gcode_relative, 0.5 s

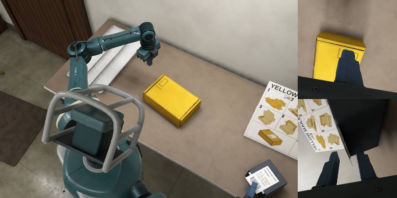R 508 -284 77, 88 45 -15, -18 2 -98, 30. L 469 415 206, 1 -1 -100, 97 26 1, 0. Base. Camera -15 -396 1366, 27 47 -84, 84 -55 -4

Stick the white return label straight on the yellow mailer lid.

T1 G91 G1 X1.2 Y0.4 Z-0.5 A0.0 B0.0 C0.0 S0.2
